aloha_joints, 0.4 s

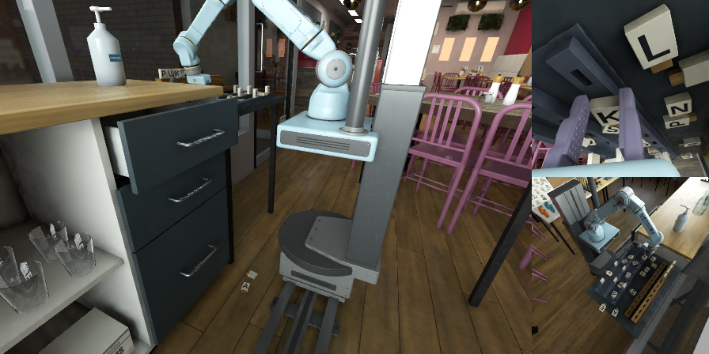R joints -19 45 -12 91 -19 58 98, 608 76 841, -3 -20 -98, 98 -18 0, 31. Torso joints 453. Base. Camera -127 988 982, 37 -83 -42, -91 -42 3
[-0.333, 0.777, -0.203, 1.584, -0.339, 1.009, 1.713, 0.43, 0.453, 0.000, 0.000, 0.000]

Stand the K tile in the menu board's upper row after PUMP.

[-0.322, 0.723, -0.244, 1.596, -0.271, 0.921, 1.829, 0.29, 0.453, 0.000, 0.000, 0.000]
